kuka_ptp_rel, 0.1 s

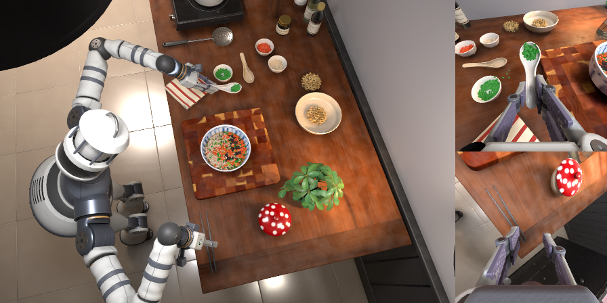R joints 152 69 87 124 -85 -99 -8, 404 -301 186, 41 -10 -91, 79 -46 40, 44. L joints 145 74 69 111 78 49 29, 550 318 136, 73 -18 -66, -24 -97 0, 16. Torso joints 350. Camera 423 -422 1382, 10 33 -94, 98 -22 2

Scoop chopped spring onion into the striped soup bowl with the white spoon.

L: PTP_REL {A1 0.48, A2 -3.46, A3 0.32, A4 2.18, A5 -3.50, A6 3.27, A7 8.75}
L: GRIP(0.1)
